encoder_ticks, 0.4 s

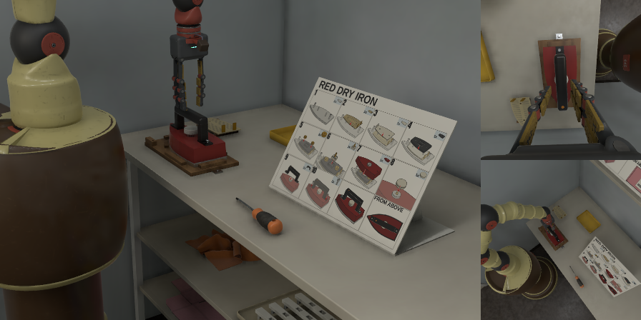R joints 1 -2 37 112 0 33 -80, 452 -3 164, 0 0 -100, -98 17 0, 44. Torso joints 252. Base. Camera -667 -1412 701, 63 68 -37, 74 -68 1
2054,2027,2468,3318,2047,2422,1133,44,252,0,0,2048

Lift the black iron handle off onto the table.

2057,2036,2476,3316,2046,2408,1127,44,252,0,0,2048
